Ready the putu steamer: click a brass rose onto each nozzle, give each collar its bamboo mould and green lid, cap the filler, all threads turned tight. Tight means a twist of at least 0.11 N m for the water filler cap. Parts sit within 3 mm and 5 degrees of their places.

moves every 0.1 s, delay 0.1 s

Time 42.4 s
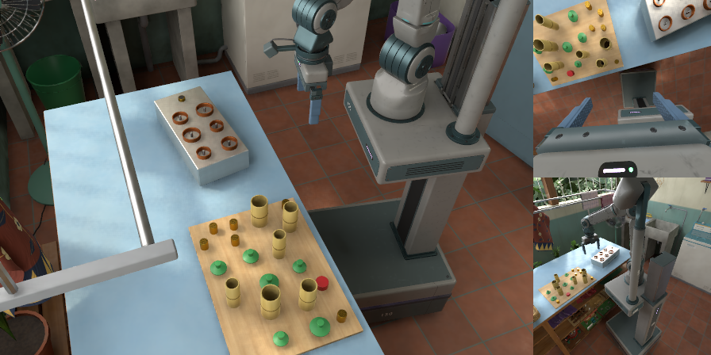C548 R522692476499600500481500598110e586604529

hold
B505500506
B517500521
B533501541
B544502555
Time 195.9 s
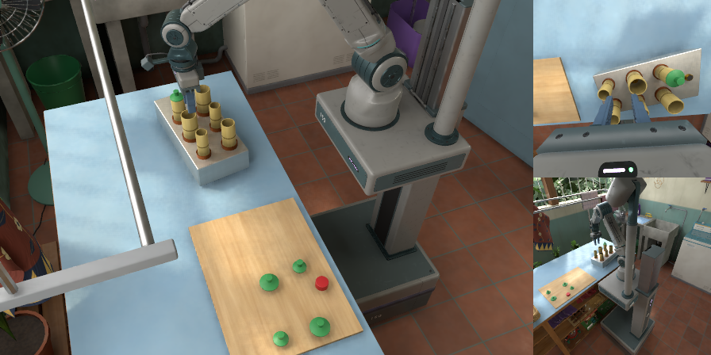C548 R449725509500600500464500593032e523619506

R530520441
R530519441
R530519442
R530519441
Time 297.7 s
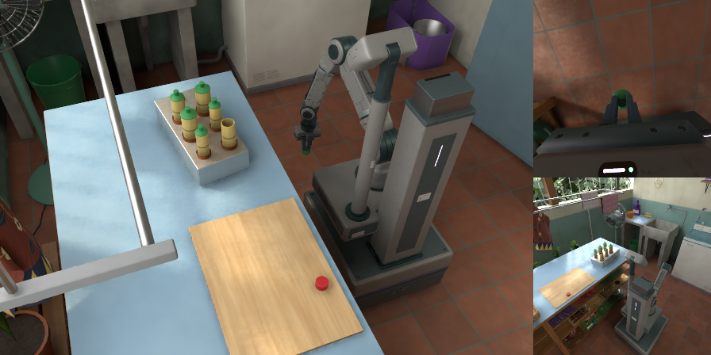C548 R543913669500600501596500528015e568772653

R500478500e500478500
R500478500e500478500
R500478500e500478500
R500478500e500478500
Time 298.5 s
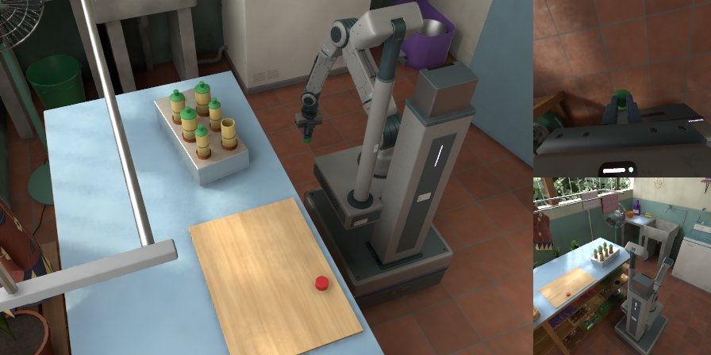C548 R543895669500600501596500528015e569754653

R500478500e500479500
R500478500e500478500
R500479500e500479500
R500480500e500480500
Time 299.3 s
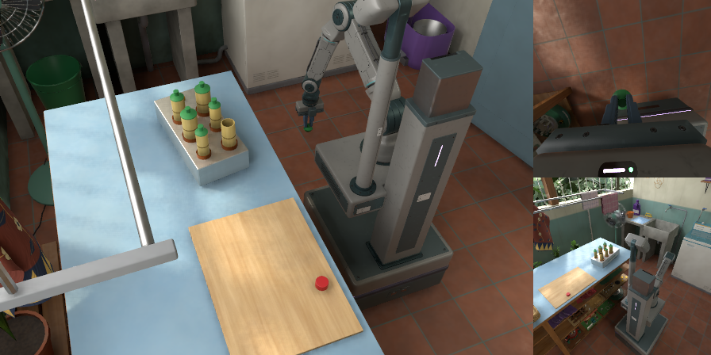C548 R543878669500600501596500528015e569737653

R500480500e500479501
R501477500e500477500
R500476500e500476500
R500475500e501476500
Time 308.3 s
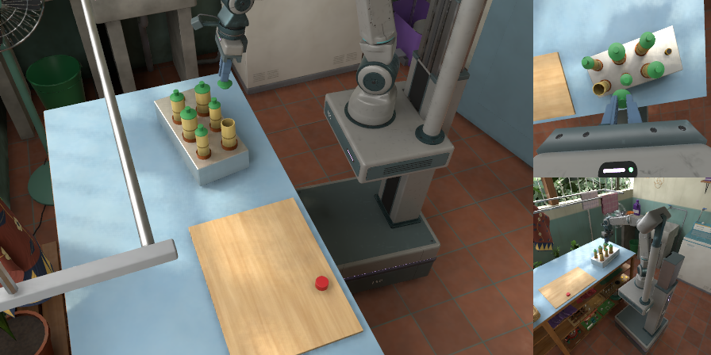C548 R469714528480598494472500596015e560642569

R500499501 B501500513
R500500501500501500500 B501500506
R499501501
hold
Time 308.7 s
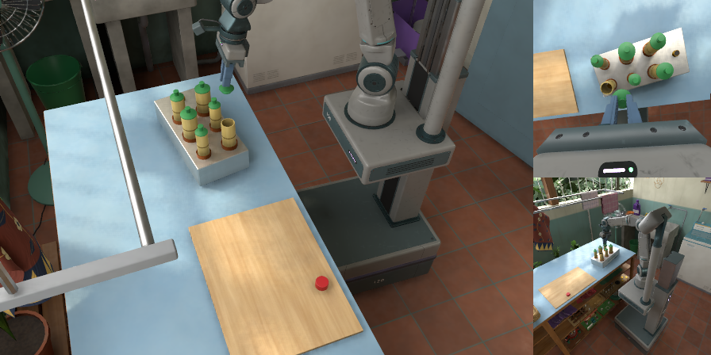C548 R471714524480598494470500595015e560642567

hold
hold
R500505490
R500512481
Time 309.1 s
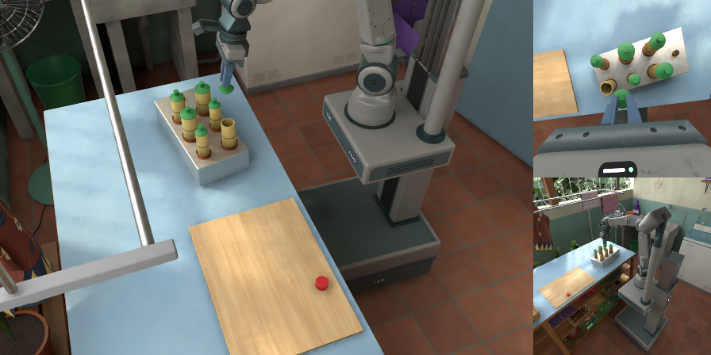C548 R471714524480598494470500595015e559642567

R501522473501500496500
R502529472502500494500
R501529479501500495500
R501524489
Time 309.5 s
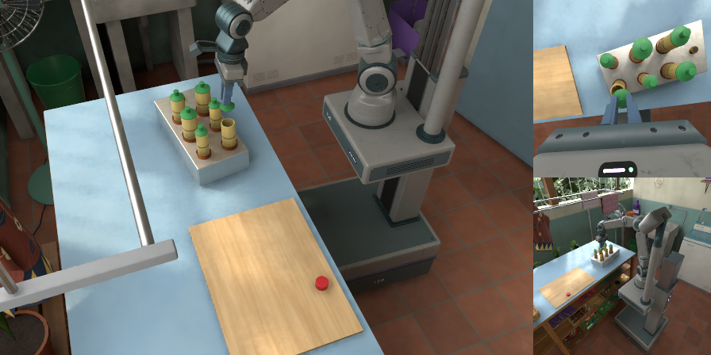C548 R471723514486599496470500595015e551644566

R501513497
R500505499500500500500
hold
R500500500
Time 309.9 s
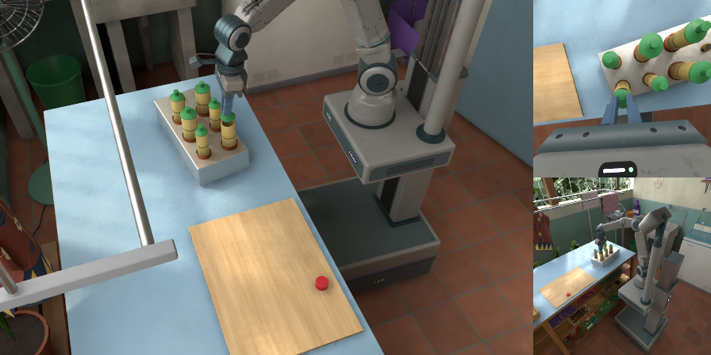C548 R471728512486599495470500595015e547646565

hold
R500500500503500501500
R499501500505500501500
R499505499504500501500
R500509500
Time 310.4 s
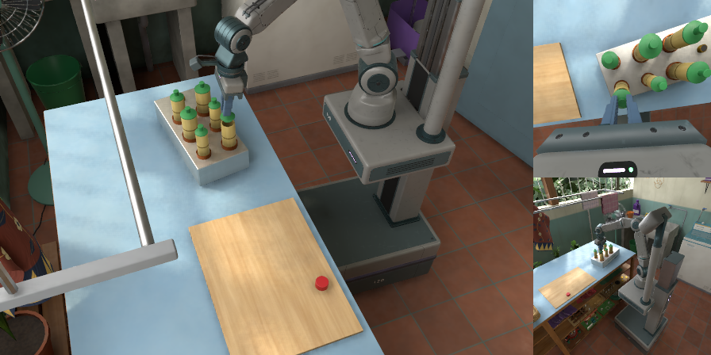C548 R471728512485599500470496595015e546646564

R500510500
R500509501
R499508500
R500506500500500500514
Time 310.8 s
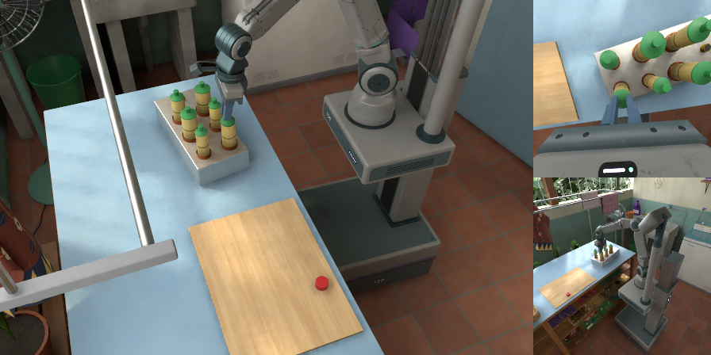C548 R471732512485599500470495595015e545647564

R501504500
hold
hold
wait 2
R500485500
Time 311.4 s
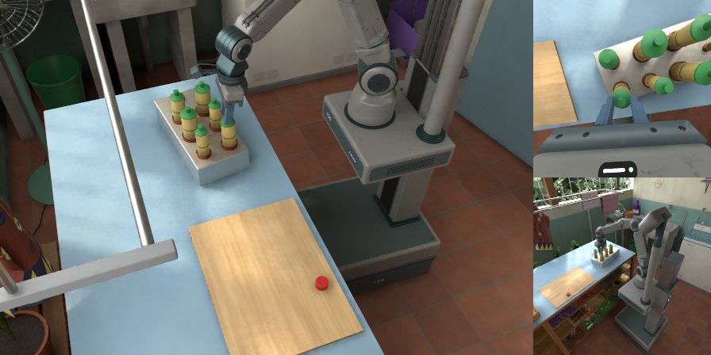C548 R471734512485599500470495595029e544647564

R502473496500499500521
R510472483500498500500
R519484467500497499500
R527501453501494499500
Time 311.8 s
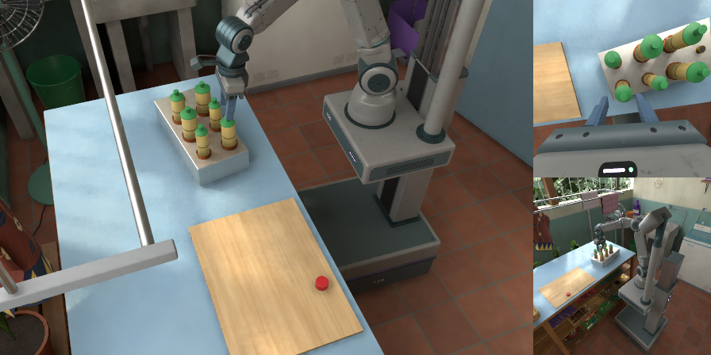C548 R472726509485599500469495595050e547646563

R532515446501490498500e487507485
R534523443500487497500e481510483
R534524443500485497500e479512479
R535524443500483497500
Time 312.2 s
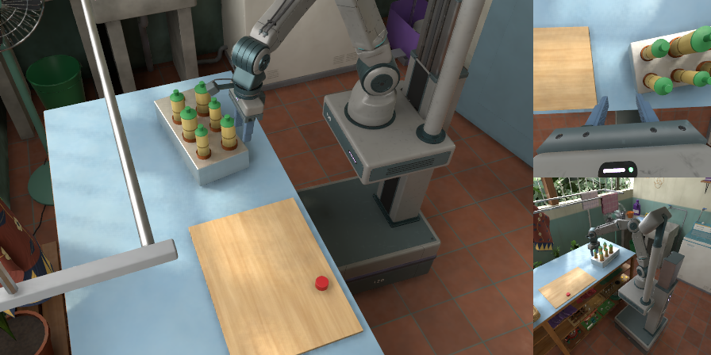C548 R485730488488599499457496590050e543648556

R535523442500481497500
R534523443500480497500
R534524443501480497500
R534524443501481497500
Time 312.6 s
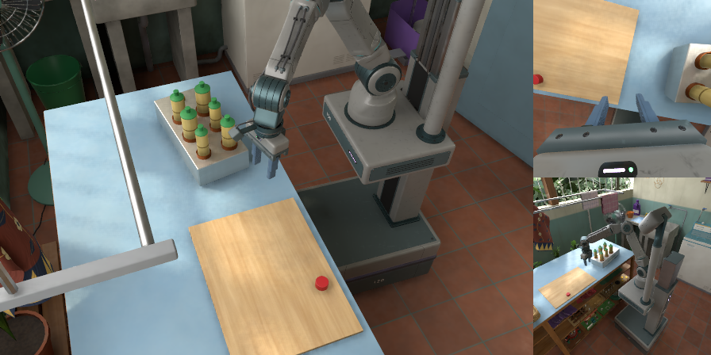C548 R499739465492600497435497576050e535655544

R534524443501481497500e483531456
R534523444501482497500
R534524444501484497500
R534524444501486498500
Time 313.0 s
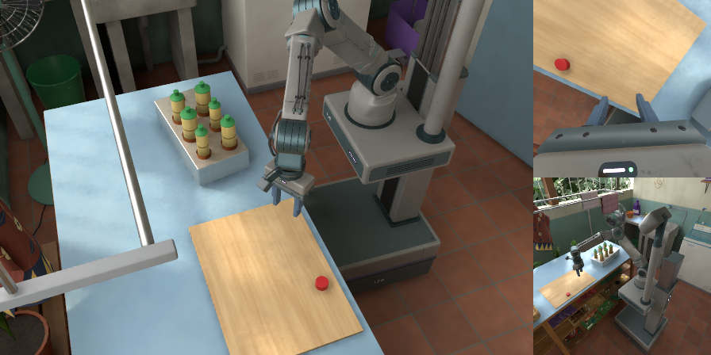C548 R513749442497600498417499556050e528667526

R534524444501488499500
R532525446500492499500
R529526450500495499500e516541454
R521526464e512534466
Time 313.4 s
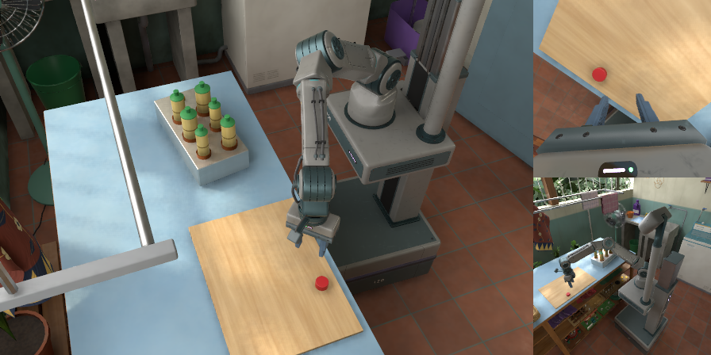C548 R527759419500600500409500541050e532683504

R512523479e507523480
R504514493e502510492
hold
R500500500
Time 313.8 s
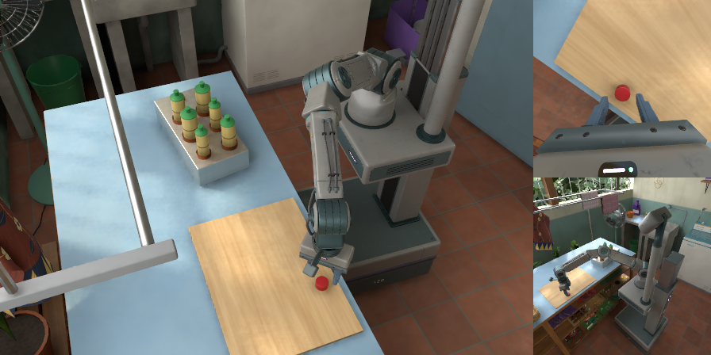C548 R533768408500600501408500539050e536693494

hold
R500501500
R499507499
R498513498
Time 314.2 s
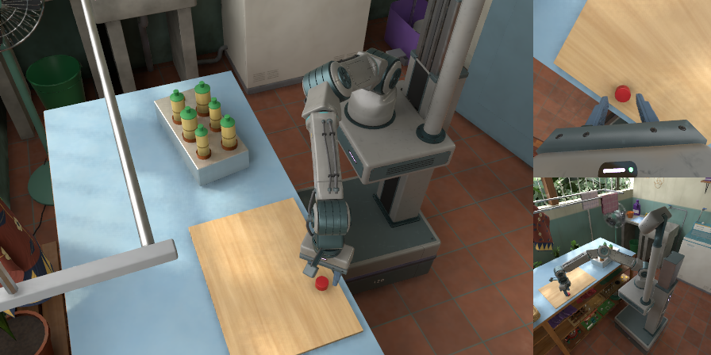C548 R533769408500600500408500539050e536693494

R499515498
R499511500
R500506501
hold
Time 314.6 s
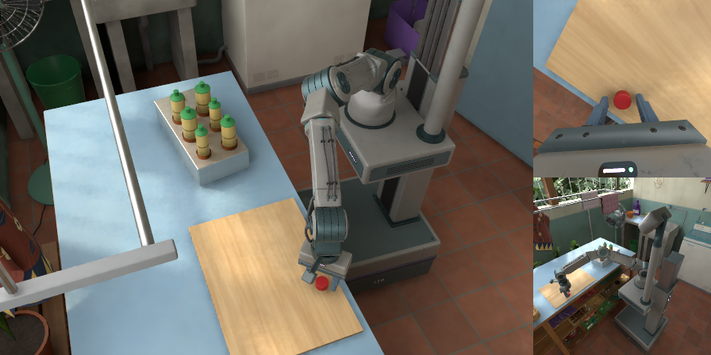C548 R533774407500600500408500539050e535696493

hold
R500500500500500500460
R500500500500500500460
R500500500500500500460
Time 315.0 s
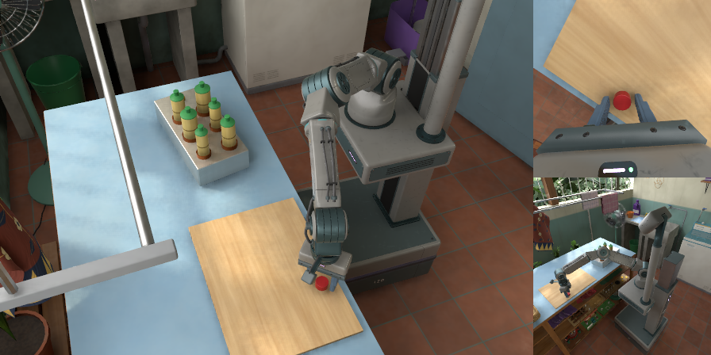C548 R533774407500600500408500539032e535696493

R500499500500500500490
R500499500500500500490
R500500500500500500490
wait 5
R498486505
R493472511
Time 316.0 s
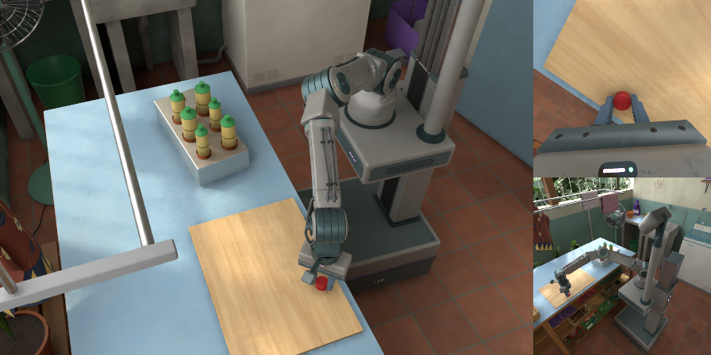C548 R533774407500600500408500539031e535696493

R484460525500499500500
R475460538500498500500
R469462548500497500500e480463547
R466466552500496500500
